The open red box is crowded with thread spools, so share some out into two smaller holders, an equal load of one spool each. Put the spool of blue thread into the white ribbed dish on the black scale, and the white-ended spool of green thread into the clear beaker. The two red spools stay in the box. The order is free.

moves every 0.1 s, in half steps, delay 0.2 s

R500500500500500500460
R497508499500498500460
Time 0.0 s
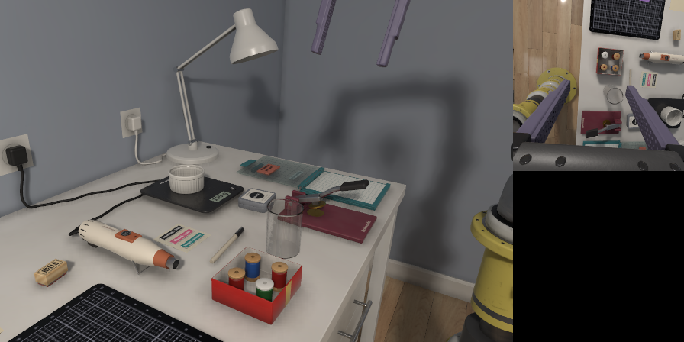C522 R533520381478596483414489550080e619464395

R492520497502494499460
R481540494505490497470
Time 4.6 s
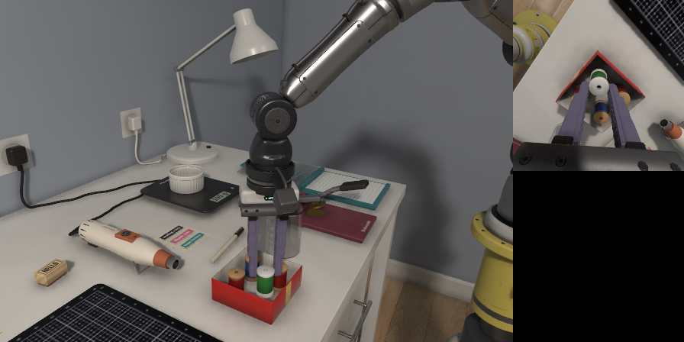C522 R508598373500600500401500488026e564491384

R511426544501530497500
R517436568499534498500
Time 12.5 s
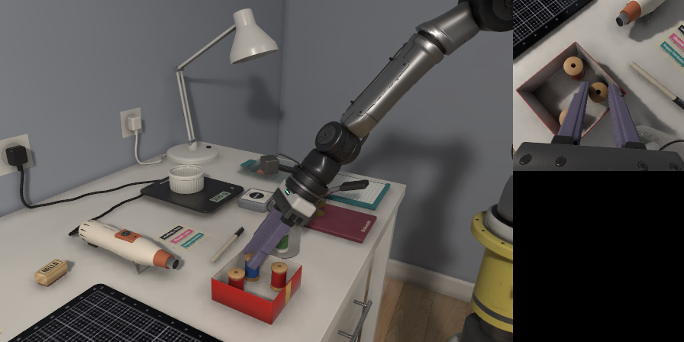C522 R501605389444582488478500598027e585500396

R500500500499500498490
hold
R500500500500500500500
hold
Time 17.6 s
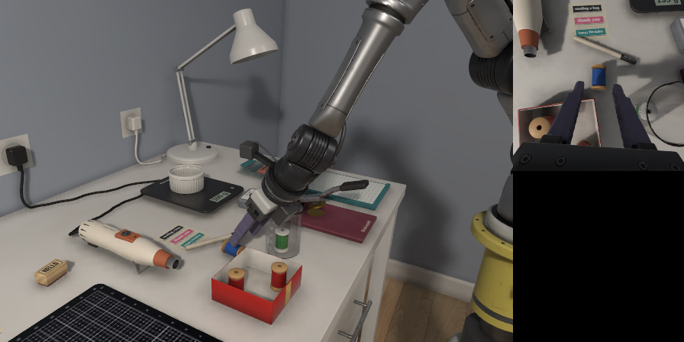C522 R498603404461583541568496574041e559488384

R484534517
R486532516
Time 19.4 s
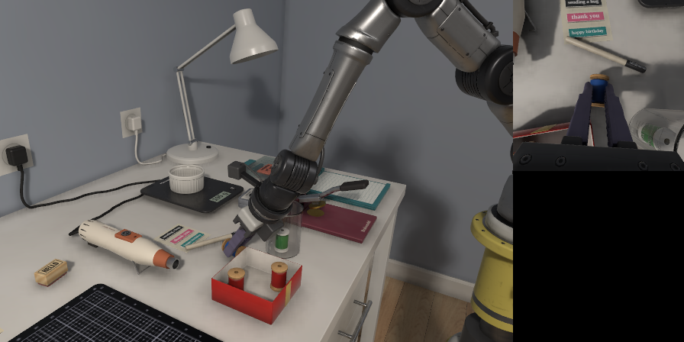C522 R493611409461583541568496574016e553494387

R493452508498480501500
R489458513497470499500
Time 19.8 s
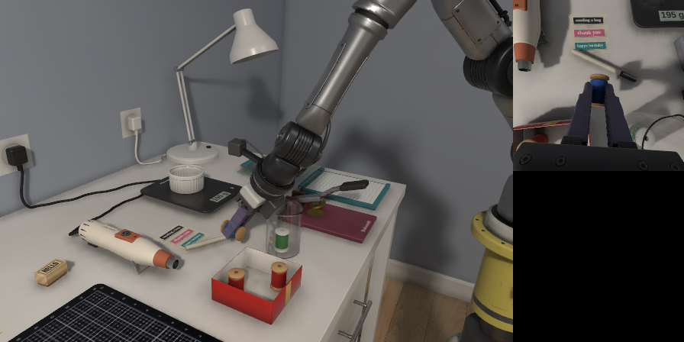C522 R492602410458583537561496579016e558489390

R483476527496462502500
R481480528498464501500
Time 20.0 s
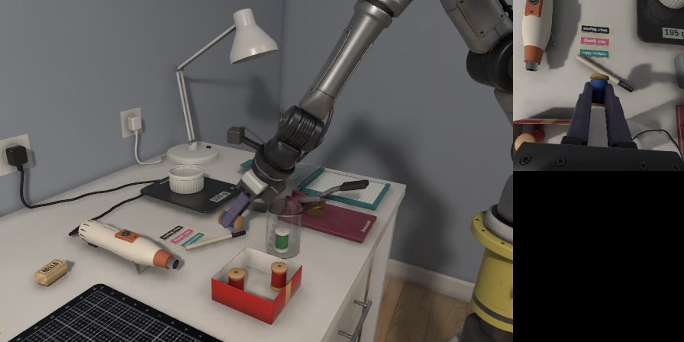C522 R490597412452583528547497588016e562484396

R482486525498468501500
R484490522498474501500
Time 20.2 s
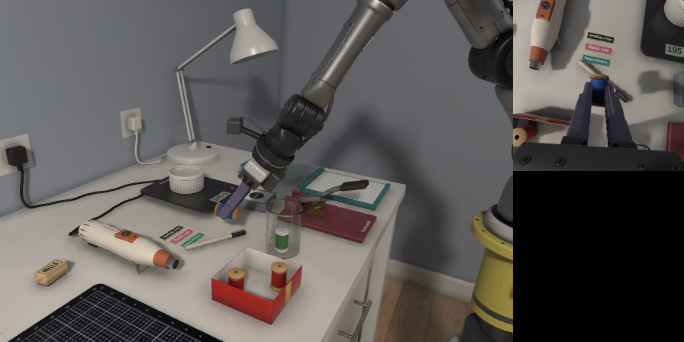C522 R489595415449583522537498593016e563484398

R487492523498478501500e518514527
R483492536499484503500e512518528
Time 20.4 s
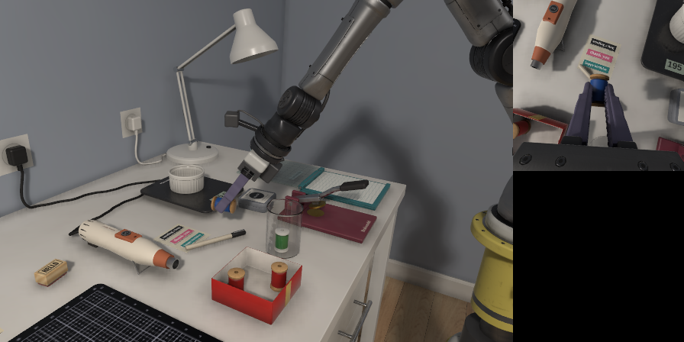C522 R486593418446583513523499597016e565484404

R475492556e500518534
R466496574e481518541
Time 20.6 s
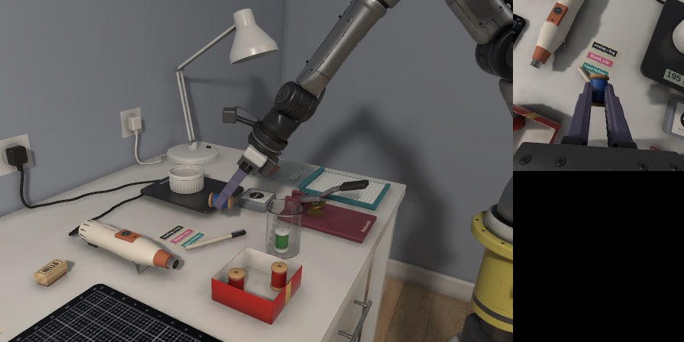C522 R485593420445583510517500599016e565484405

R458498587e473524548
R453498596500500500500
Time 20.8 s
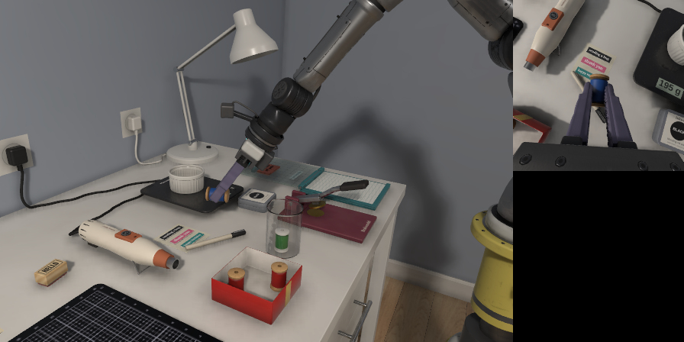C522 R483592426444583507513500599016e565486409

R452500597
R452500597
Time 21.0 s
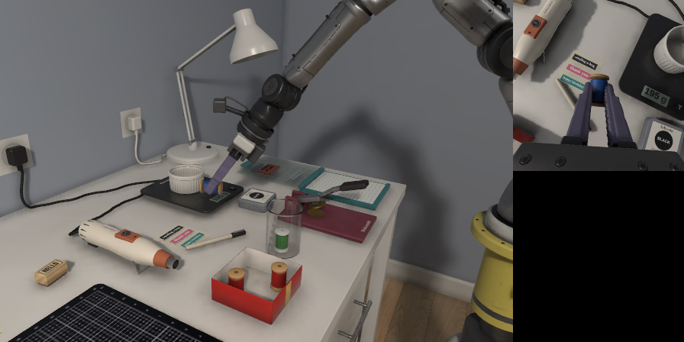C522 R478592435444583507513500599016e563489414

R453500596
R455498596
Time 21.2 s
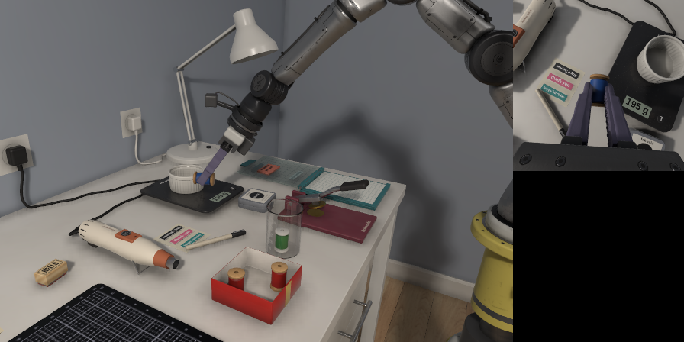C522 R473592446445583507513500599016e560493420

R457500590
R462502578
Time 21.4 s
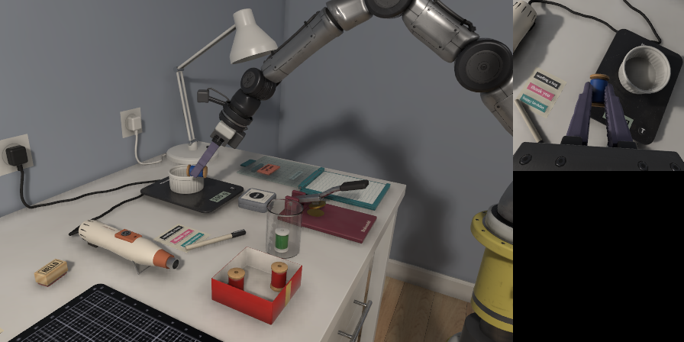C522 R468592457445583507513500599016e557498426

R470504563
R478506545
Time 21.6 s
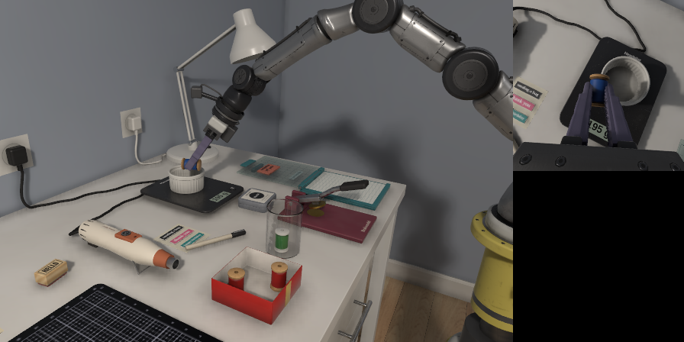C522 R463592467445583507513500599016e554505432

R484510526
R493508513
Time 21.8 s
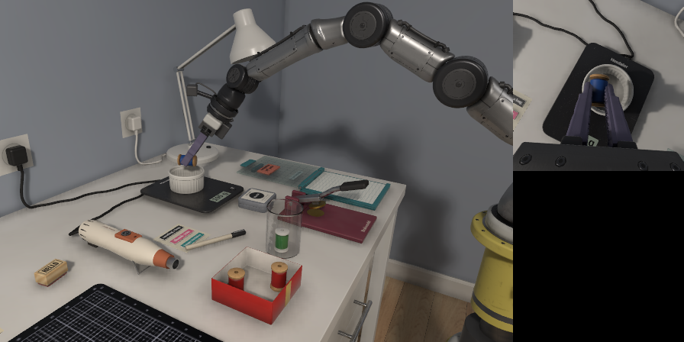C522 R460592474445583507513500599016e552511436

hold
hold
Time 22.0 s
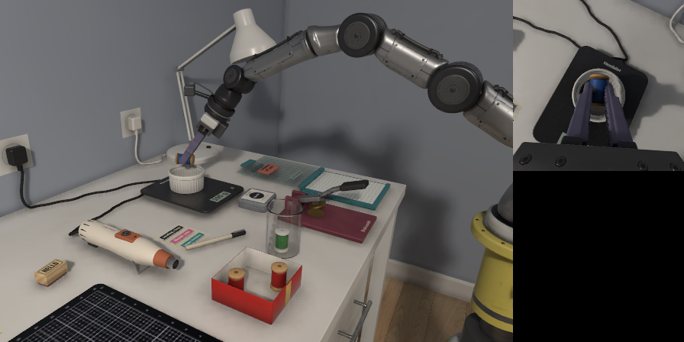C522 R458593477445583507513500599016e551514438

hold
R499512498
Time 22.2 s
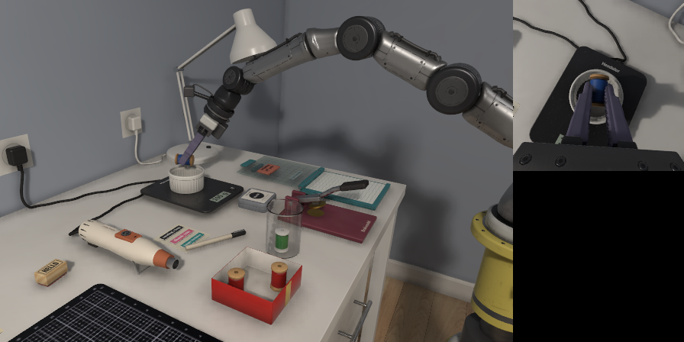C522 R458594478444583507513500599016e551515438

R499526498
R499540498
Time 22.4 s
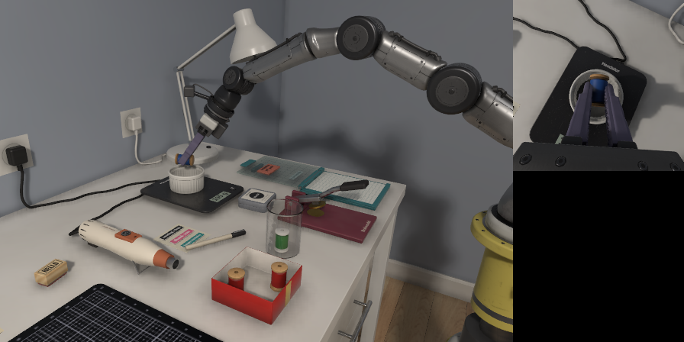C522 R458594478444583507513500599016e551515438

R499544498
R500538500
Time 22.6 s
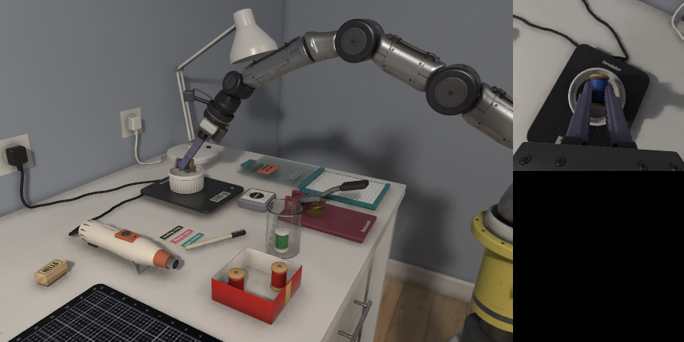C522 R457597478444583507513500599016e550516438

R498530501
R500524500
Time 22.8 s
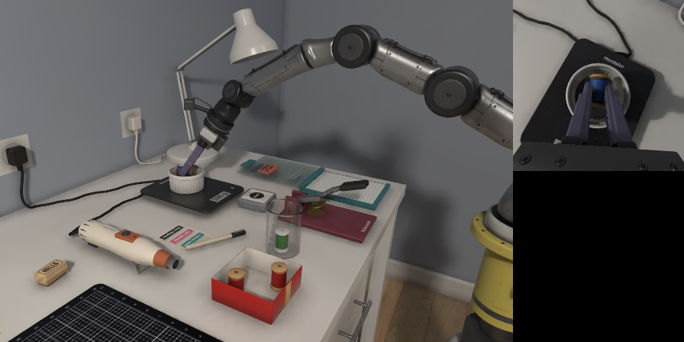C522 R457602477444583507513500599016e549519439

R500516500
hold
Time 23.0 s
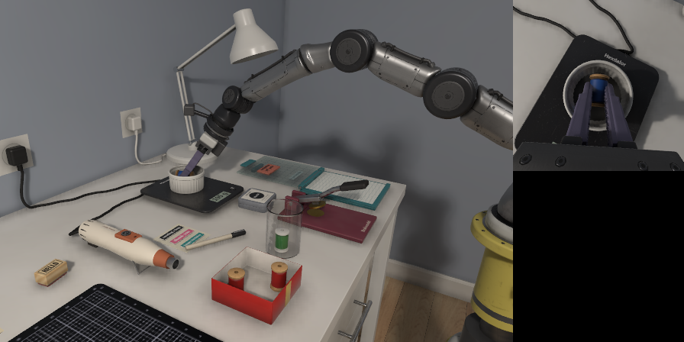C522 R457605477444583507513500599016e549521439

R500502500500500500512
hold
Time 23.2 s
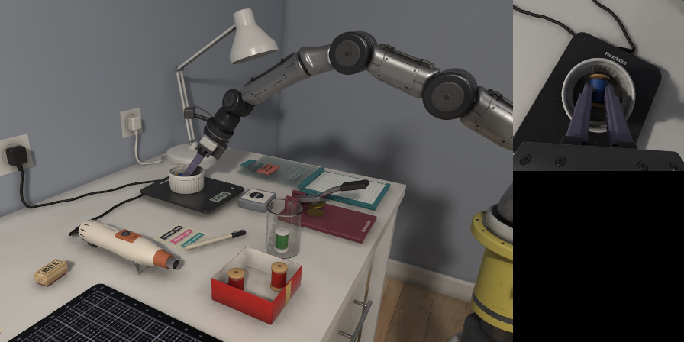C522 R457607477444583507513500599016e548522439

hold
hold
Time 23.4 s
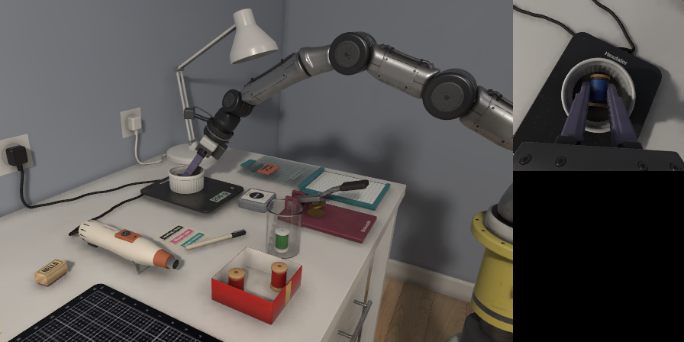C522 R457607477444583507513500599027e548522439

hold
hold
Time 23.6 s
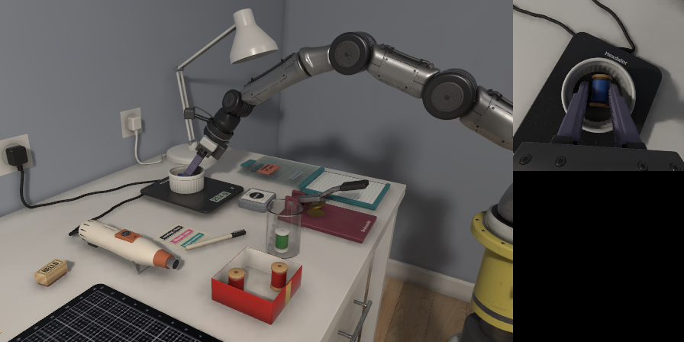C522 R457607477444583507513500599028e548522439

R500486500
R500468500
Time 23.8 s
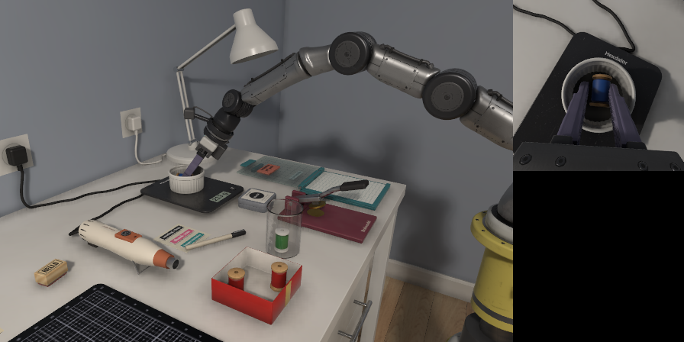C522 R457607477444583507513500599028e548522439

R502448499
R505436493500498500500
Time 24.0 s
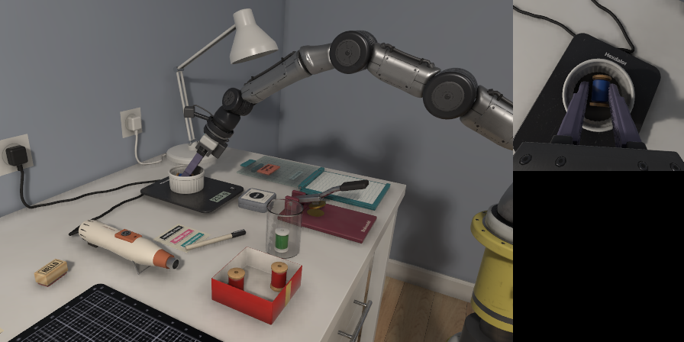C522 R457605477444583507513500599028e548521439

R523440466501488497500
R544454437501476497500
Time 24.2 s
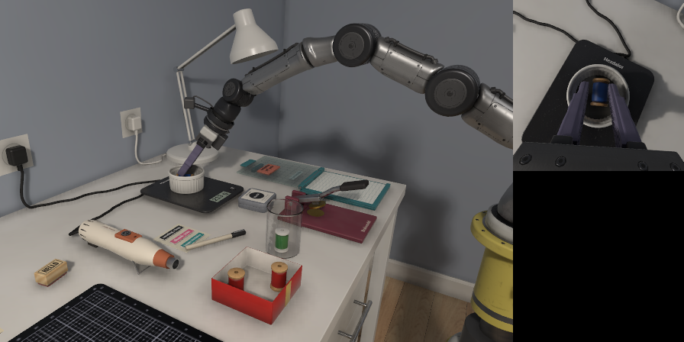C522 R458598477444583507513500599028e550518439

R557476419501470497500
R562496411501470497500
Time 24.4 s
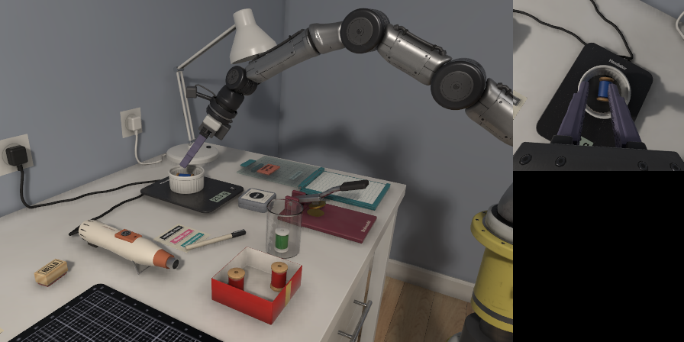C522 R461592472445583504507499600028e552512437

R565506408498468496500
R565508408498468496500
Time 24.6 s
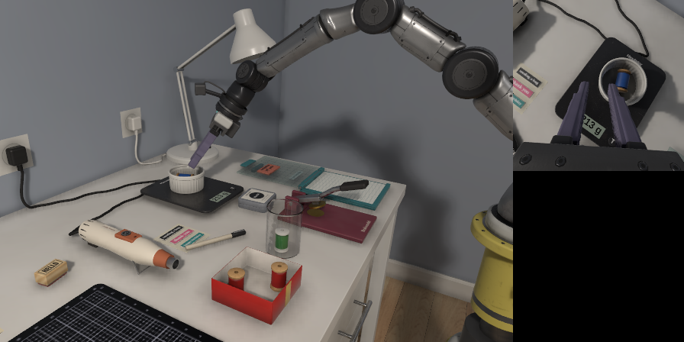C522 R467590463445583499496499600028e556503433

R562512407501468497500
R560514408501468497500
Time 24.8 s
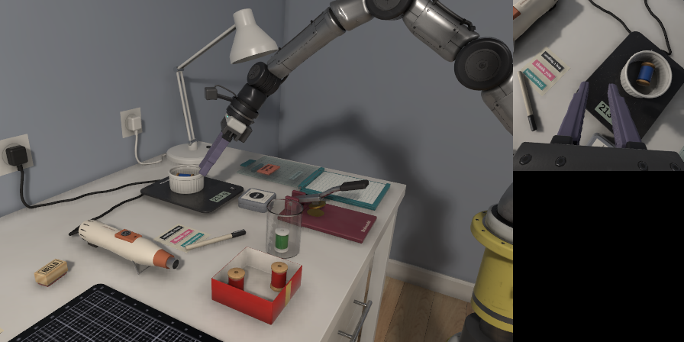C522 R475591453446584492484500599028e560497430

R557520410500468496500
R548528414500470496500
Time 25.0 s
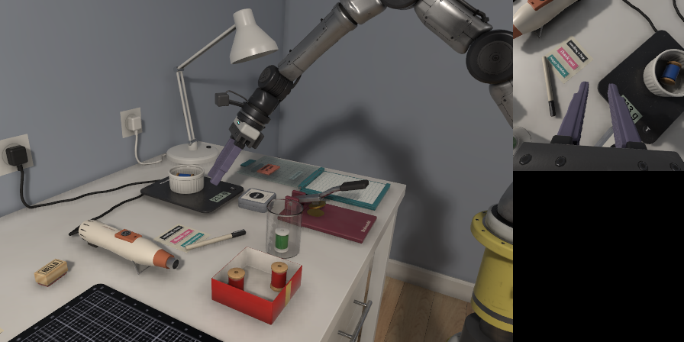C522 R481592443448584486472499596028e563493426

R530536428499474498500
R513540446499480498500
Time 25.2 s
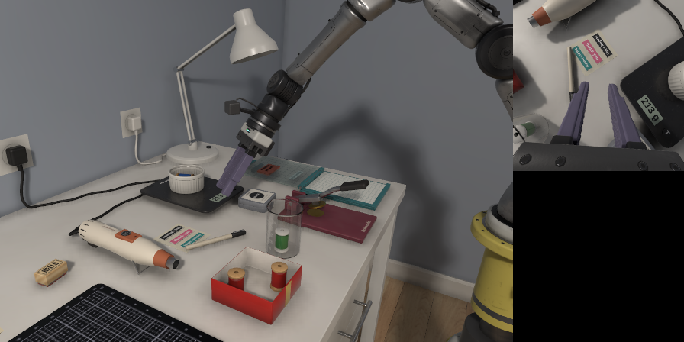C522 R487595433451585480461499592028e565490423

R500536466499486498500
R493526483499492498500
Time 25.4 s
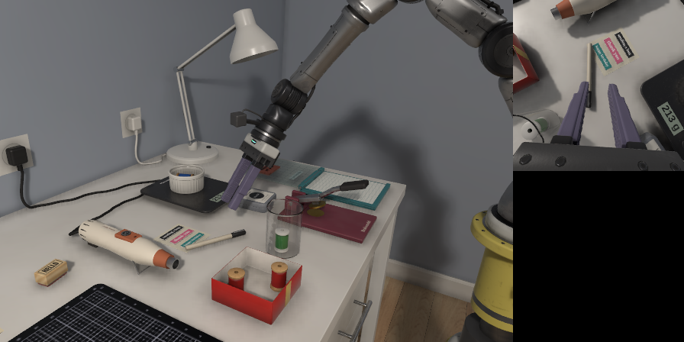C522 R490599426454585476453500588028e564491421

R495514494
hold
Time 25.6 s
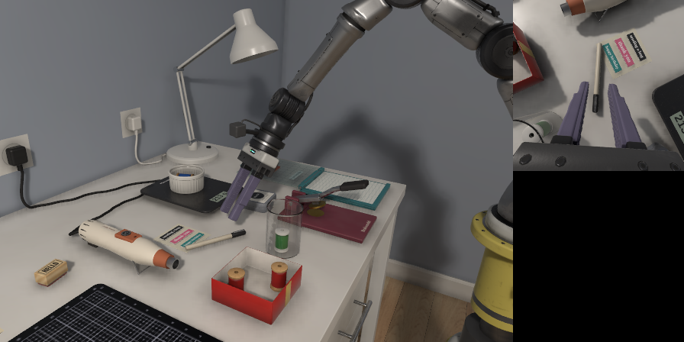C522 R490602423455586474449500586028e562493420

hold
R495510498
